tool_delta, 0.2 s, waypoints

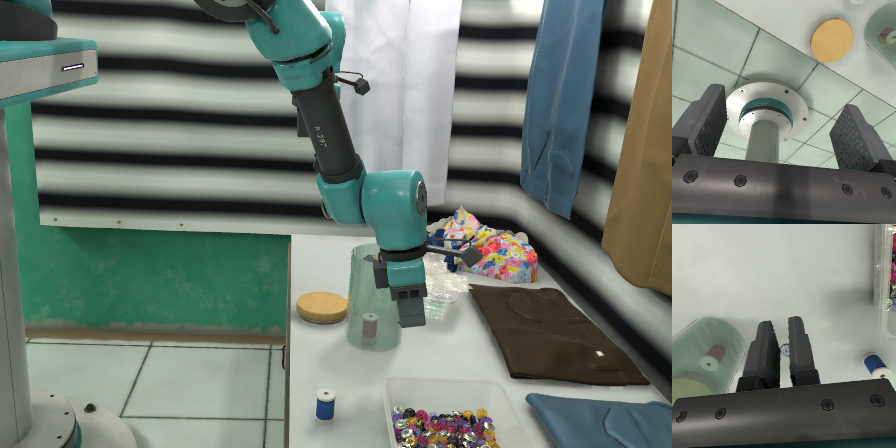R 145 442 922, 22 98 0, -5 1 -100, 12. L -23 236 1263, 0 100 -1, 38 0 -92, 94. Camera 557, 2 31 95, 100 -6 0

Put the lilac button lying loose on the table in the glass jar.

R497478448499493500495 L500500500
